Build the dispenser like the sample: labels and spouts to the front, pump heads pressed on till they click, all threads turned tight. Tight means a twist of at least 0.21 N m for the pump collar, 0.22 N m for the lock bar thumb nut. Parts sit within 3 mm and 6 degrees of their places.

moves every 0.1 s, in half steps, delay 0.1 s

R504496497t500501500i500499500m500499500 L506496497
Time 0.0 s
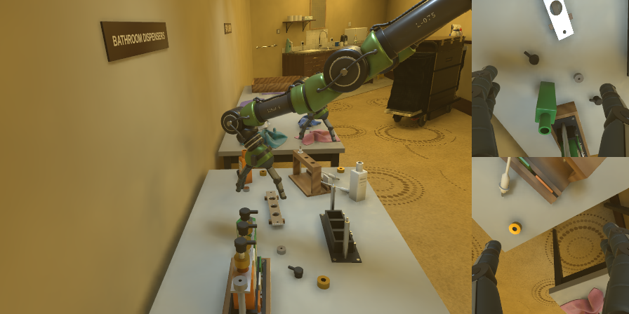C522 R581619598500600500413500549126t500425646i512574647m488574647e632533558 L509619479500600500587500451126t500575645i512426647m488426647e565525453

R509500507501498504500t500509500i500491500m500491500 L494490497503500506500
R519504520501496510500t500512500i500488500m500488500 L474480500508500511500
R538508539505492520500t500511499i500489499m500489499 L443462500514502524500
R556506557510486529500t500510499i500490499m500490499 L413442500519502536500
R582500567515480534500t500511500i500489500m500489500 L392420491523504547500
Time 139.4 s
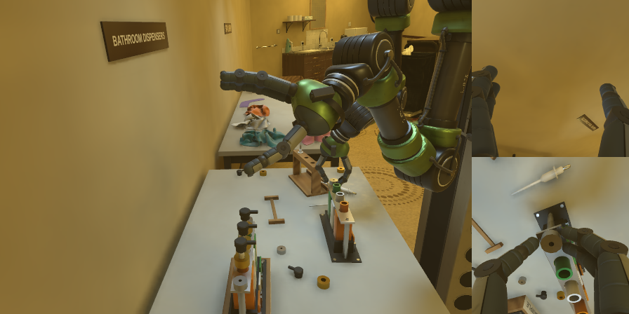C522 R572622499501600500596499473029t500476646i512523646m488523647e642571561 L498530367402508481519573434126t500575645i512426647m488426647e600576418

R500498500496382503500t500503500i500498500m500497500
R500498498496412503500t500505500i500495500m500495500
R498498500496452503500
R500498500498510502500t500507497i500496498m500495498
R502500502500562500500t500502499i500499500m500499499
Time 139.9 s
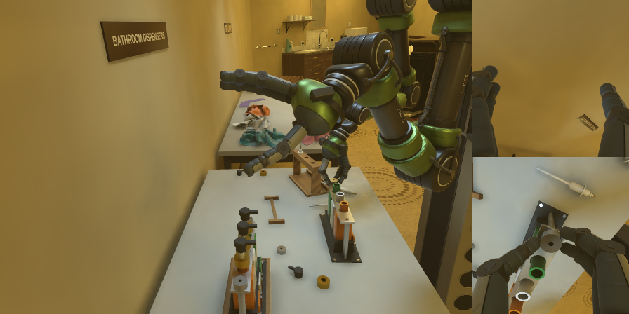C522 R572622498500600500590500544023t500479646i512519646m488519647e653567562 L498530367402508481519573434126t500575645i512426647m488426647e600576418

R502500502500600500500t500501500m500499500
R500498502500626500500t500503499i500499500m500498500
R500498502500642502500t500512496i500493498m500492498
R500498502502652502500t500518493i500488496m500487495
R502498500502640502500t500511496i500493498m500492497
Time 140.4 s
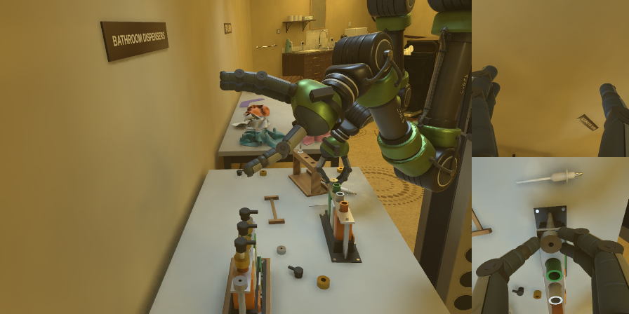C522 R572622499501600499598499482020t500480645i512517646m488518647e644570562 L498530367402508481519573434126t500575645i512426647m488426647e600576418

R502498500502598502500t500501500i500499500m500499500
R502498500502536502500t500496501i500502500m500502500
R500498500500460500500t500495500i500504500m500503500
R500498500500400500500t500495500i500504500m500504500
R502498500500364500500t500497500m500503500
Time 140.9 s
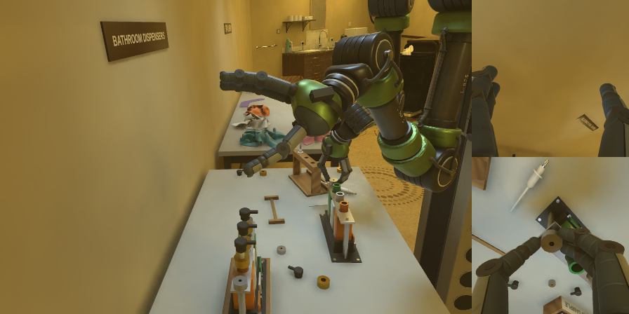C522 R572622499500600500574500433024t500478645i512519646m488520647e637574556 L498530367402508481519573434126t500575645i512426647m488426647e600576418

R502498500500354500500i500502500m500503500
R502498500498360502500
R502498500498372502500i500501500m500501500
R500498498497400505500t500504500i500496500m500495500
R500496498497438505500
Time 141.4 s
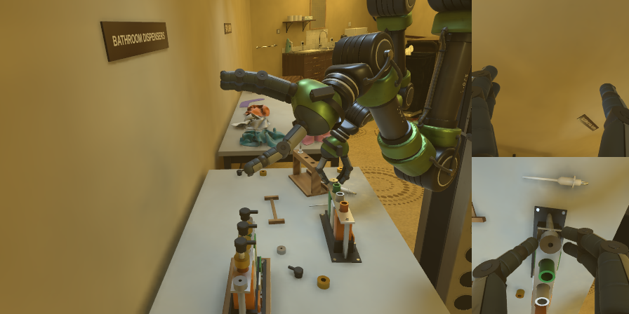C522 R572623499502600501598498521030t500476645i512523646m488524647e649569563 L498530367402508481519573434126t500575645i512426647m488426647e600576418

R500498500496492503500t500504500
R502500500498548500500t500509497i500494498m500493498
R502500502500588498500t500519491i500486495m500486494
R500500502500620500500t500524488i500483493m500483492
R500498502500640502500t500521490i500486494m500486494
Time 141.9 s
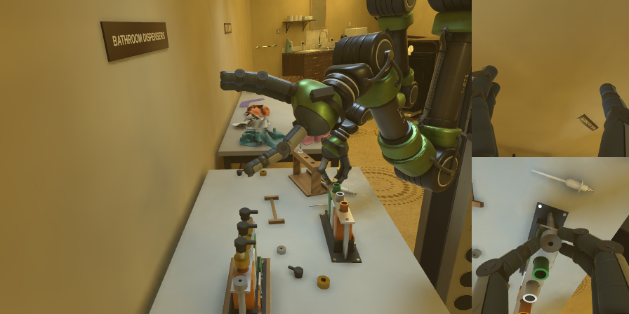C522 R572622498501600500597499525019t500481644i512517645m488516646e650568563 L498530367402508481519573434126t500575645i512426647m488426647e600576418

R502498502500652502500t500522490i500484494m500485494
R502498502502650502500t500519492i500486495m500486495
R502496502502612502500t500507498i500495499m500495499
R502496502502558502500t500499500i500501500m500501500
R500498500502480502500t500498500i500502500m500502500
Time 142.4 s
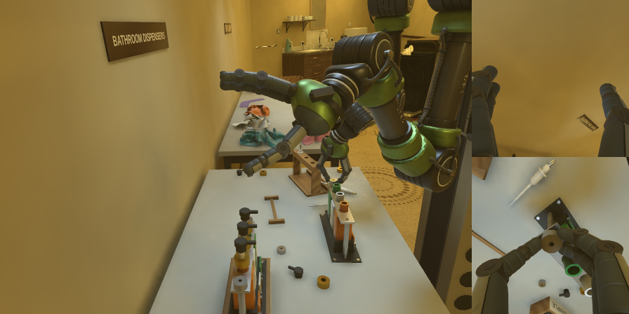C522 R572623499500600499575499434018t500482644i512517645m488517645e637573556 L498530367402508481519573434126t500575645i512426647m488426647e600576418

R500500500500416500500t500498500
R502500500500372500500
R502498502500354500500
R502498502498356502500
R500498500498368502500
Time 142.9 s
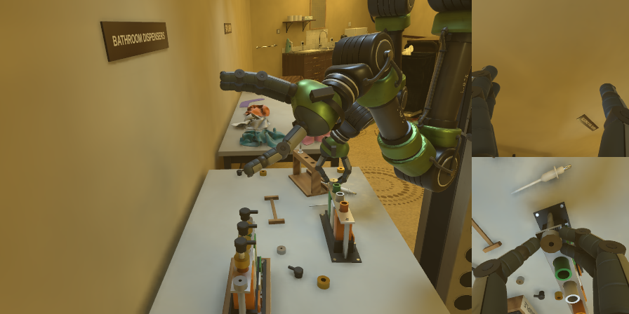C522 R572623499502600500597498477023t500479644i512519646m488519646e643571561 L498530367402508481519573434126t500575645i512426647m488426647e600576418

R500498498497390505500t500499501i500501501m500501501
R500496498497428505500t500517494i500487496m500487496
R500496498496474503500t500533483i500474489m500474489
R500498500498532500500t500539474i500469484m500468483
R502498500500576500500t500534479i500475487m500471485
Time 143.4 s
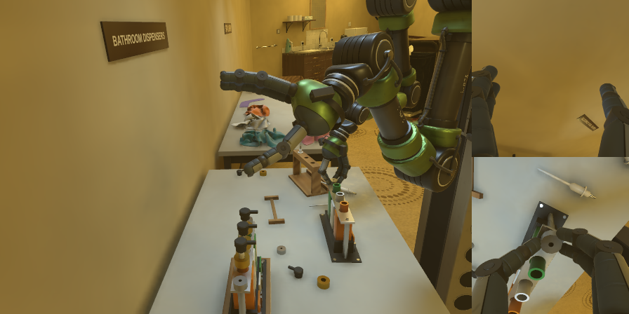C522 R572623499500600500590500544017t500481644i512515645m488517646e653567562 L498530367402508481519573434126t500575645i512426647m488426647e600576418

R504498499500612500500t500530484i500478490m500473488
R502496500500634502500t500528486i500480491m500475489
R502496500501650504500t500526487i500481492m500477490
R502496500501656504500t500524489i500483493m500478491
R502496500503628504500t500512495i500491497m500489496
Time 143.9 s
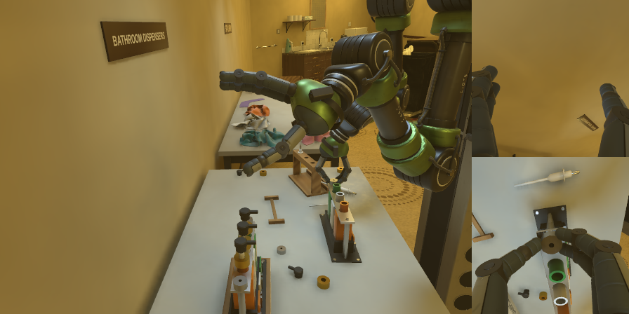C522 R572623499502600500597498474016t500482643i512514645m488517645e643571561 L498530367402508481519572434126t500575645i512426647m488426647e600576418

R500496500503580504500t500500499i500499500m500499500
R500498500502506502500t500499500i500501500m500501500
R498498500500436502500t500499500i500502500m500502500
R500498500500384500500
R500498500500358502500
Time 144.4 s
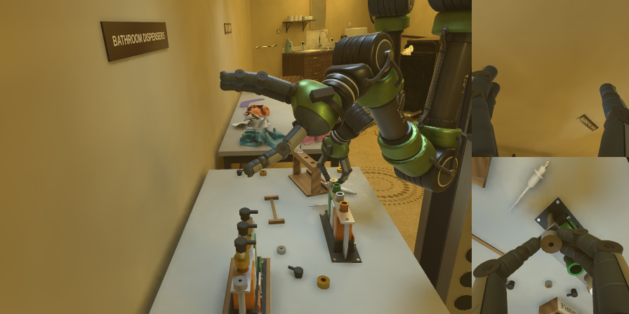C522 R572623499501600500578499437022t500479644i512517645m488519646e638573556 L498530367402508481519573434126t500575645i512426647m488426647e600576418

R502498500498356502500i500499499
R502498500498366502500
R502498500498382502500
R500498498499416504500
Rt500501499
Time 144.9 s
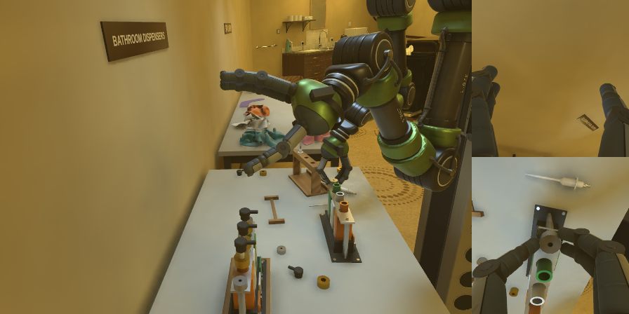C522 R572623499502600501596498527023t500478644i512518645m488520646e650568563 L498530367402508481519572434126t500575645i512426647m488426647e600576418

R500498500498482502500
hold
hold
hold
Ri500498500
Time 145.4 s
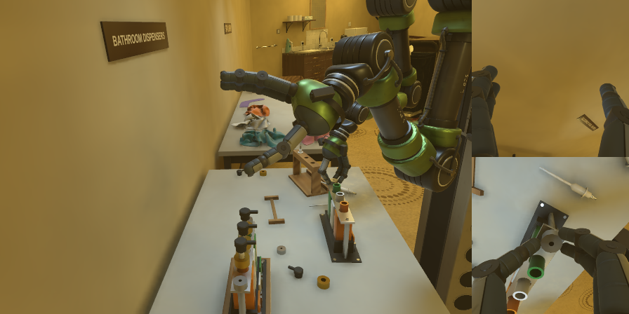C522 R572622498500600500589500546023t500479643i512518645m488520646e654567562 L498530367402508481519573434126t500575645i512426647m488426647e600576418

Rt500500503i500503502m500498501
Ri500504502
R502498500500518500500t500501502
R502500502500552500500t500503499i500496499m500496499
R502500502500586500500t500514494i500487496m500488496
R502500502500616500500t500512495i500489497m500490496
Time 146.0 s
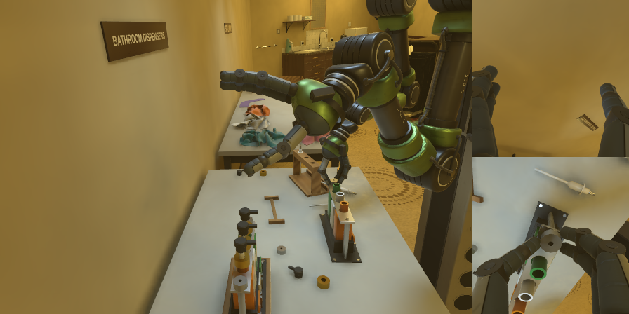C522 R572622498501600500595499533022t500479645i512519646m488518647e652568563 L498530367402508481519573434126t500575645i512426647m488426647e600576418

R500498502500636500500t500513496i500491498m500491497
R500498502500650502500t500513496m500490497
R500498502502652502500t500512496i500493498m500491497
R502498502502616502500t500504499i500497499m500496499
Rt500499500i500500499m500500499
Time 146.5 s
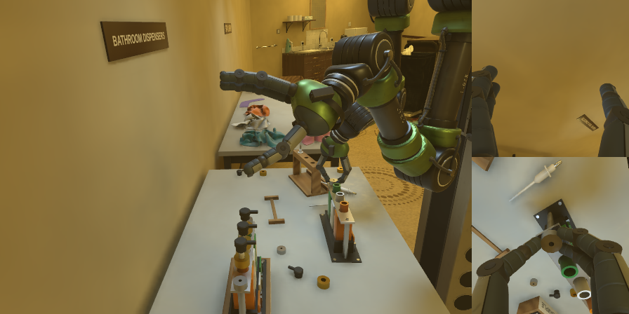C522 R572622499501600499581499441019t500481645i512517646m488517646e640572558 L498530367402508481519573434126t500575645i512426647m488426647e600576418

R502498500500488500500t500497500i500501500m500501500
R500500500500422500500t500496500i500503500m500502500
R502500500500374500500m500502500
R502500502500354502500t500499500
R502498502498356502500i500502500m500503500
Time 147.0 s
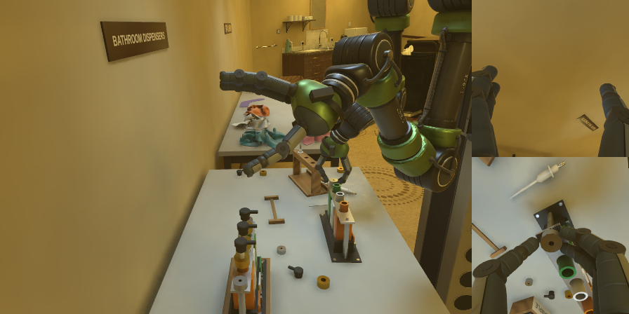C522 R572623499501600500594499465026t500476645i512520646m488520646e640572559 L498530367402508481519573434126t500575645i512426647m488426647e600576418

R502496500498368502500i500502500m500503500
R500496498496386503500t500504500i500497500m500498500
R500496498497424505500
R498498498497468505500t500499500i500500501m500499500
R500500500498526502500t500509497i500494498m500493498
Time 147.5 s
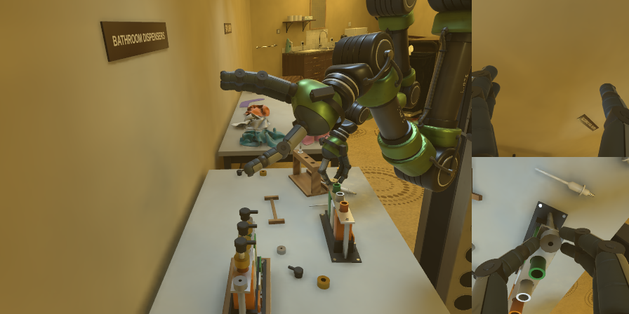C522 R572622498501600500590499543023t500479645i512519646m488519646e653568562 L498530367402508481519573434126t500575645i512426647m488426647e600576418

R502500502500572500500t500520491i500486494m500485494
R502500502500608500500t500527486i500479491m500478491
R500498502500632500500i500482492m500481492
R502498502500648502500t500526487i500481492m500480492
R502498502502656502500
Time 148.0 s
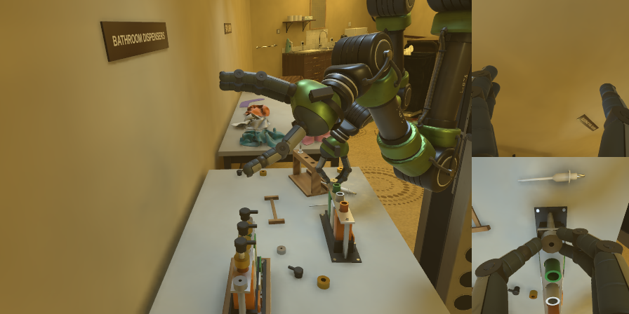C522 R572623499501600499599498487017t500482643i512516645m488517645e646570563 L497530367402508481519572434126t500575645i512426647m488426647e600576418

R502496502502632502500t500513495i500490497m500489496
R502496500502584502500t500499500i500500501m500499500
R502498500502514502500t500498500i500501500m500501500
R502498500502440502500t500498500i500502500m500502500
R500500500500388500500i500501499
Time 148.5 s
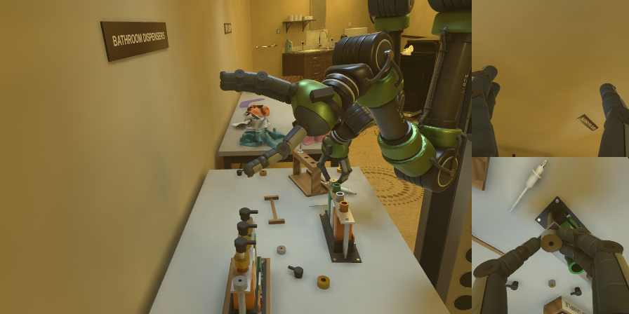C522 R572623499500600500573500431022t500479644i512518646m488518646e637574555 L498530367402508481519573434126t500575645i512426647m488426647e600576418

R502500502500358500500
R502498502498356500500
R502498500498364502500
R502496498498378502500t500496502i500501502m500499501
R500498498497412505500t500509498i500494499m500492498
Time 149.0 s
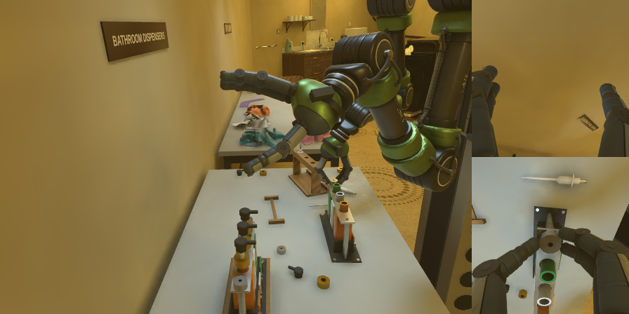C522 R572623499502600501598498518024t500478644i512519645m488519646e647569563 L498530367402508481519572434126t500575645i512426647m488426647e600576418

Rt500527488i500480492m500479491
R500498502498510502500t500540475i500468483m500468483
R500498502500562500500t500534479i500472486m500471485
R503498504500600500500t500531483i500474488m500473487
R501498504500628502500t500529485i500476489m500475489
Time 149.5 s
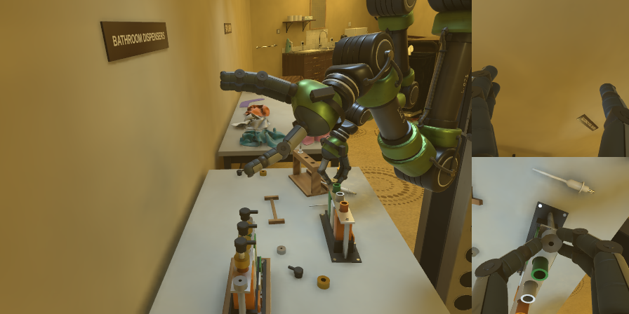C522 R572623498501600500596499528016t500482643i512516645m488516645e652568563 L498530367402508481519573434126t500575645i512426647m488426647e600576418

R503498504500644502500t500527486i500477490m500476490
R503498504500654502500t500526487i500478491m500477490
R503496504502642502500t500518493i500485495m500485494
R502498502502598502500t500505499i500496499m500496499
R502498502502536502500t500499500i500501500m500501500
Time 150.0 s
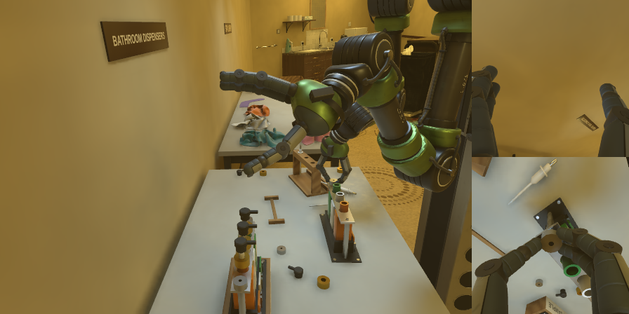C522 R572623499501600499577499436018t500482643i512516645m488516646e639573557 L498530367402508481519573434126t500575645i512426647m488426647e600576418

R500498502502458502500t500498500i500502500m500502500
R500500502500400500500t500499499
R502500502500364500500
R502498500500354500500i500500499
R502496500498360502500m500500499
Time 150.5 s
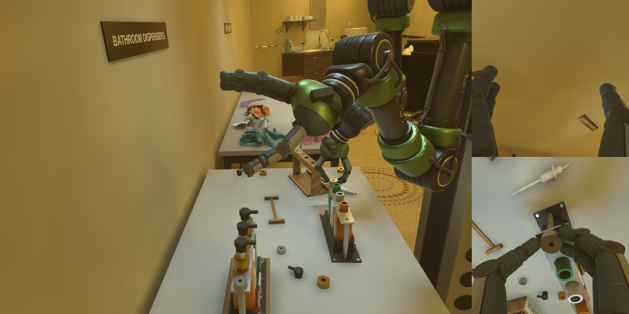C522 R572623499502600500596498473023t500479643i512519646m488519646e641572560 L498530367402508481519573434126t500575645i512426647m488426647e600576418

R500496498499370504500
R500498498497400505500t500503500i500497500m500496499
R499498496497438505500t500521492i500484494m500483494
R500498498496492503500t500534481i500472487m500471487
R500498500498546500500t500530484i500477490m500475489
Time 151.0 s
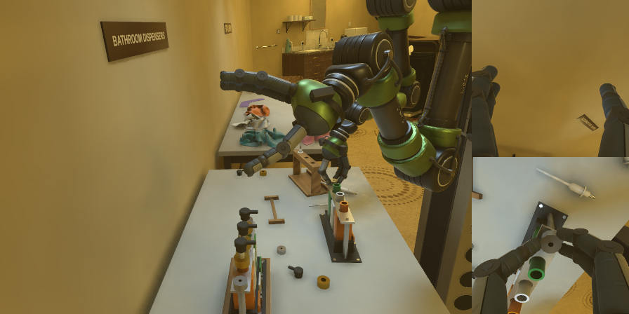C522 R572623499500600501590499544018t500481643i512516644m488516645e653568562 L498530367402508481519573434126t500575645i512426647m488426647e600576418

R502498500498588500500i500477490m500475489
R502498500500620500500t500531482i500475488m500472487
R502498502500640502500t500534480i500472486m500470485
R500498500500652502500i500473487
R500498500503652504500t500527485i500478490m500476489
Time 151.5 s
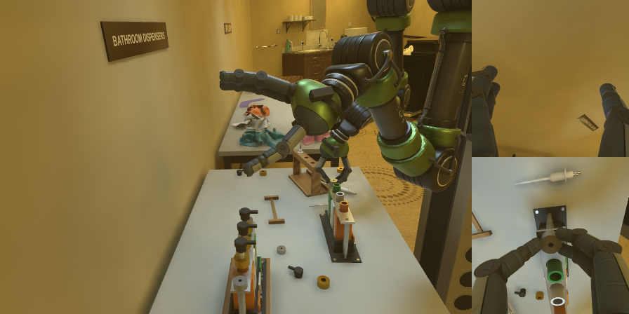C522 R572623499502600499598498478016t500482642i512515644m488516645e645570562 L498530367402508481519572434126t500575645i512426647m488426647e600576418

R500496500503614504500t500511496i500491497m500490497
R500496500502560502500t500499500i500501500m500501500
R500498500502482502500t500498500i500501500m500501500
R500498500500418500500
R500500500500372500500
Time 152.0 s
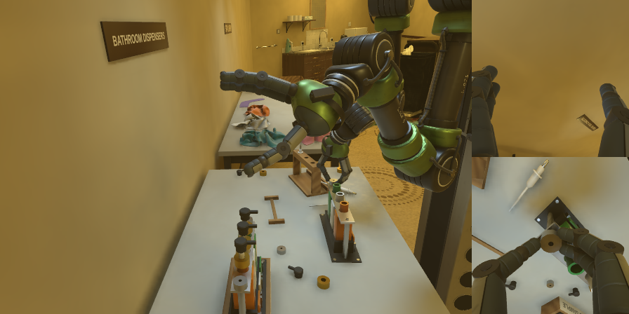C522 R572623499501600500576499435021t500479643i512518645m488518645e637574555 L498530367402508481519573434126t500575645i512426647m488426647e600576418

R502500502500354502500
R502498502498358502500t500501500i500498499
R502498500499370504500i500498499
R500496498496390503500t500506500i500495499m500494499
R500498498497428505500t500523491i500482494m500481493
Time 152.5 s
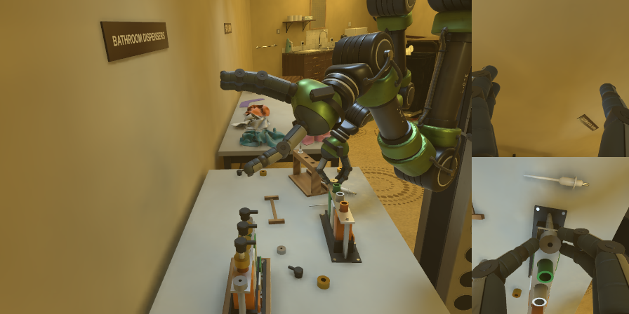C522 R572623499501600501597498524022t500478643i512517645m488518645e648569563 L498530367402508481519573434126t500575645i512426647m488426647e600576418

R498498500498474502500t500534481i500473487m500472486
R500498500498532502500t500528485i500476489m500477489
R500498502500576500500t500524489i500479491m500479491
R500498502500612500500t500521490i500481492m500480492
R500498502500634502500t500523490i500480492
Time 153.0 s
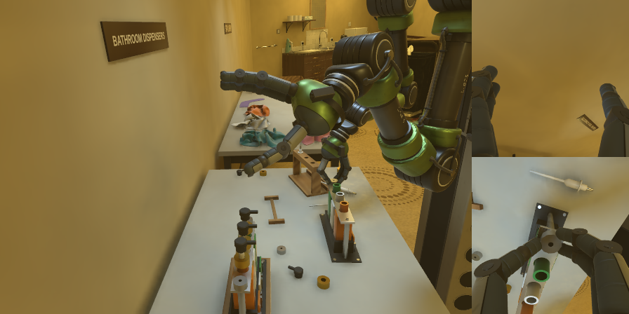C522 R572623499501600500598499522017t500481643i512515645m488516645e651568563 L498530367402508481519573434126t500575645i512426647m488426647e600576418

R500498502500648502500t500521491i500481493m500481493
R500498502501654504500t500519492i500483493m500483493
R500498502501626504500t500509497i500492497m500491497
R500498502502576502500t500500499i500500499m500500499
R500498502502504500500t500499500i500501500m500501500
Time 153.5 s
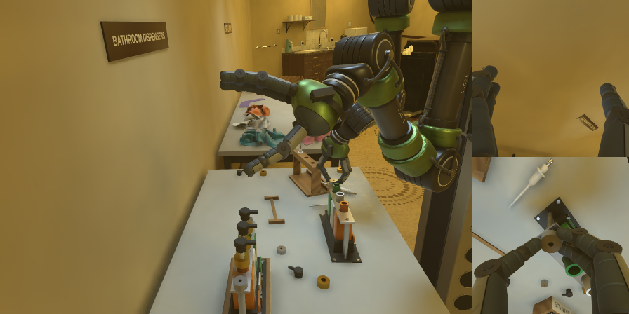C522 R572623499500600499573500432018t500481643i512516645m488516646e638573556 L498530367402508481519573434126t500575645i512426647m488426647e600576418

R500500500502432500500t500498500i500501500m500501500
R500500500500382500500t500499500
R502500500500356500500
R502498502498356500500
R502498500498364502500t500501500
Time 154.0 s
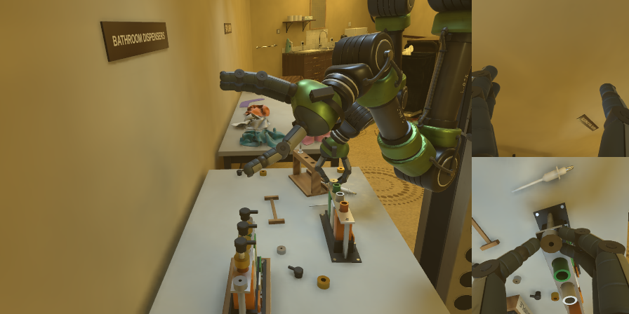C522 R572623499502600501598498481023t500479643i512519646m488518646e642571561 L498530367402508481519573434126t500575645i512426647m488426647e600576418

R500496500496380503500
R500498498497414505500m500500499
R500496498497452505500
hold
Rt500502499m500499500
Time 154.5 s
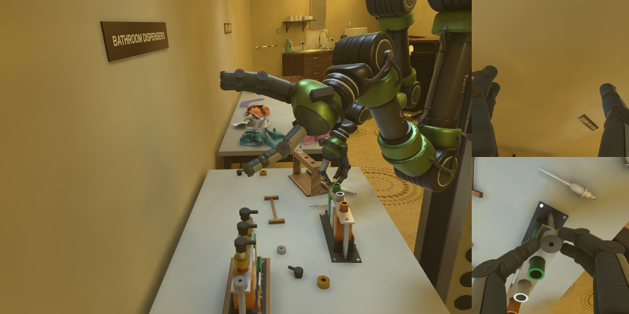C522 R572623498500600500589500546023t500479643i512518645m488519645e653567562 L498530367402508481519573434126t500575645i512426647m488426647e600576418

hold
Ri500499499
Rt500505500i500494499m500494499
Rt500517494i500485495m500485495
R502500500500518498500t500527487i500477490m500477490
R502500502500552498500
R502500502500588498500t500526487i500478491m500478491
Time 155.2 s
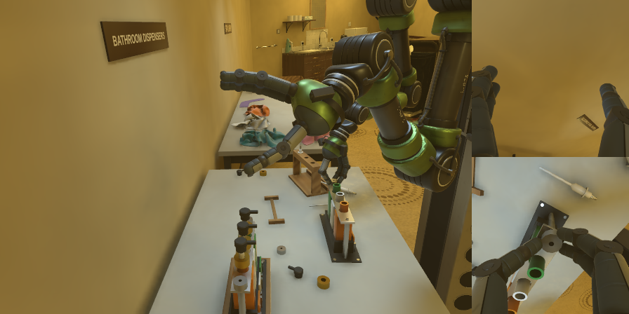C522 R572623498500600500589500545018t500481643i512516645m488517645e654567562 L498530367402508481519573434126t500575645i512426647m488426647e600576418

R502500502500618500500t500528485i500477490m500476489
R502498500500638502500t500530483i500476489m500474488
R502498500502650502500t500531483
R502498500502652502500t500526487i500479491m500478490
R500498500502618502500t500511496i500491497m500490497
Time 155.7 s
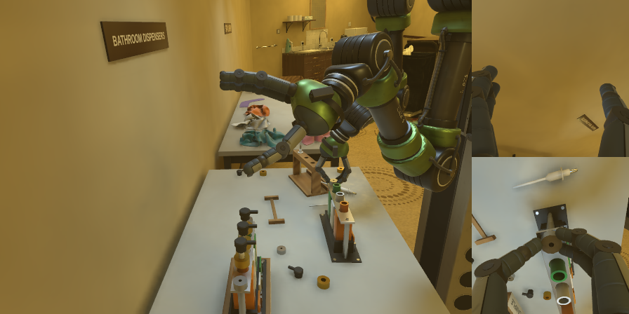C522 R572623499502600499595498470016t500482642i512515645m488517645e642571561 L498530367402508481519573434126t500575645i512426647m488426647e600576418

R500498500502566502500t500499500i500501500m500501500
R500498500502490502500t500498500i500501500m500501500
R500500500500422502500m500501500
R500500500500376502500
R502500500500356500500
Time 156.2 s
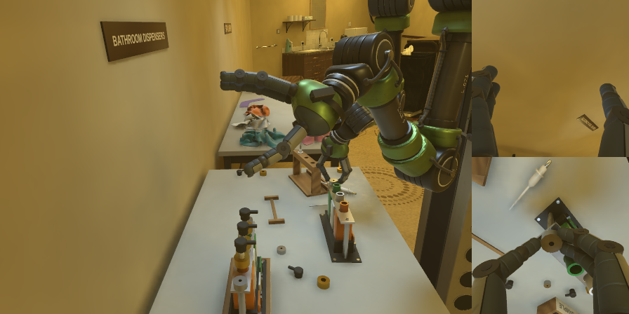C522 R572623499501600500580499440022t500479643i512518646m488519646e638573556 L498530367402508481519573434126t500575645i512426647m488426647e600576418

R502498500498358502500
R502498498498368502500i500498499
R500496498496386503500t500495503i500501501m500501501
R500496498497424505500t500513496i500488496m500487496
R500498500496468503500t500530485i500475489m500474489
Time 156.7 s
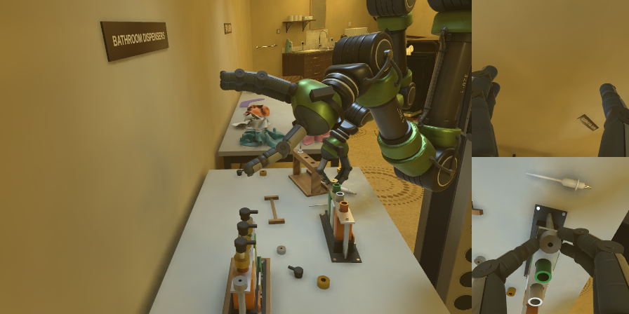C522 R572623499502600501595498530024t500478644i512518646m488519646e651568563 L498530367402508481519572434126t500575645i512426647m488426647e600576418

R500498500498526502500t500539475i500467482m500467482
R500498502500572500500t500532482i500472486m500473487
R500498502500610500500t500528486i500475488m500476489
R500498502500632502500t500522490i500480491m500481492
R500498502500646502500t500519492i500482493m500483493
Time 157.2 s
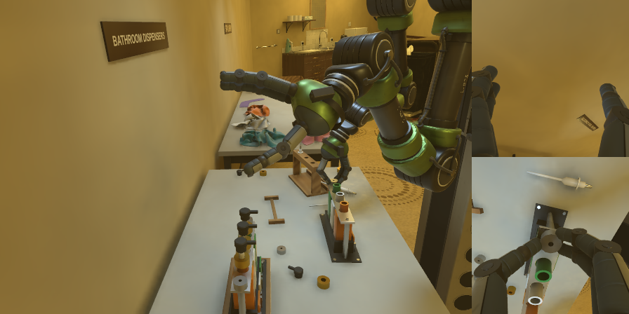C522 R572623498502600500599498515017t500481643i512515645m488516645e649569563 L498530367402508481519573434126t500575645i512426647m488426647e600576418

R500498502502654502500t500519493m500483494
R500498502502630502500t500510497i500491497m500491497
R500498502502582502500t500500499i500499500m500499500
R500498502502512502500t500499500i500501500m500501500
R500500502500440500500t500498499i500501499m500501499
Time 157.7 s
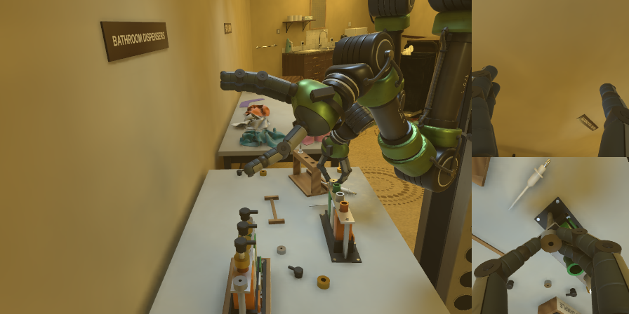C522 R572623499500600499571499430019t500480643i512516646m488517646e637574555 L498530367402508481519573434126t500575645i512426647m488426647e600576418

R500500500500386500500t500499500i500500499m500500499
R502500502500358500500
R502498500498354502500t500501500
R502498500498362502500
R500498498496376503500t500495502i500500501m500503501
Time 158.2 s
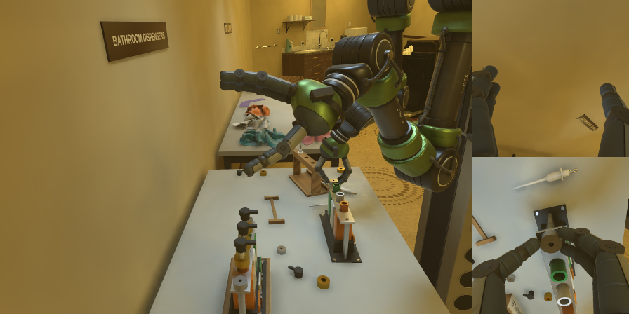C522 R572623499502600501599498489023t500479643i512518645m488519645e644570562 L498530367402508481519573434126t500575645i512426647m488426647e600576418

R500498498496410503500t500508498i500493498m500492498
R500496498497452505500t500526489i500480492m500479492
R500498500498510502500t500539476i500469483m500468483
R500498500498562500500t500535478i500470484m500470484
R500498500500600500500t500533481i500472486m500471486
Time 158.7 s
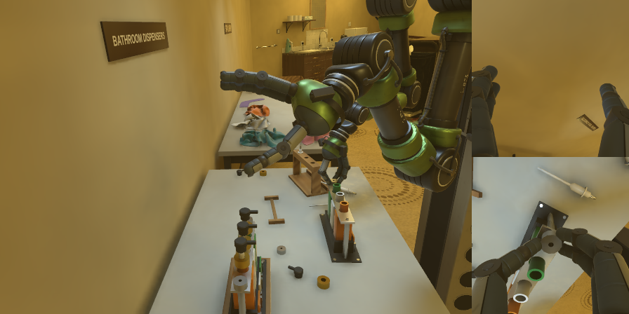C522 R572623499500600500590499543017t500482643i512515645m488516645e653568562 L498530367402508481519573434126t500575645i512426647m488426647e600576418

R502496502500626502500t500531483i500473487m500472487
R502496502500644502500m500473487
R500496500501654504500t500530484i500474488m500474488
R500496500503642504500t500520491i500483493m500482493
R500496500503598504500t500505499i500496499m500495499
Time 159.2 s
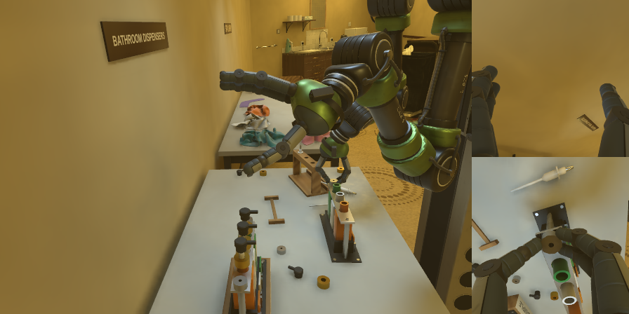C522 R572623499502600499592498461016t500482642i512515645m488516645e641572560 L498530367402508481519573434126t500575645i512426647m488426647e600576418

R500498500502536502500t500499500i500501500m500501500
R500498500500460500500t500498500i500501500m500502500
R500500500500400500500
R500500502500364500500
R502498502500354502500i500498499
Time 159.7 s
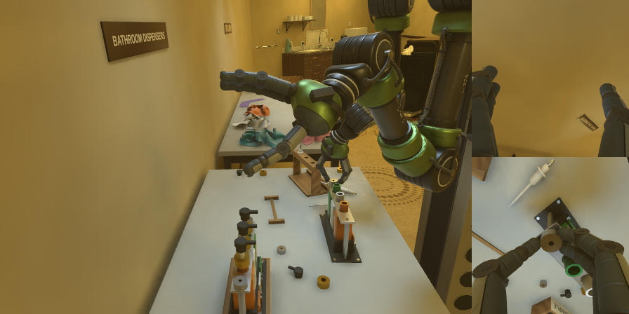C522 R572623498501600499584499445022t500479643i512519646m488518646e639573557 L498530367402508481519573434126t500575645i512426647m488426647e600576418

R502498500498360502500
R502498500498372502500m500499499
R500498498497400505500t500512497i500490497m500489497
R498496498497440505500t500528487i500478490m500477490
R500498498498492502500t500538476i500468483m500468483
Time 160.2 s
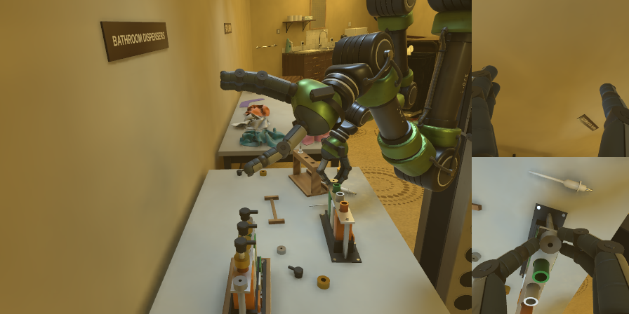C522 R572623499502600501594498535020t500480643i512516645m488517645e652568562 L498530367402508481519573434126t500575645i512426647m488426647e600576418

R500498500498546500500t500535478i500470484m500470484
R502498500500588500500t500533480i500471485m500470485
R502496500500620500500t500532482i500473487m500471486
R502496500500640502500t500531483
R500496500501652504500t500530483i500475488m500473487
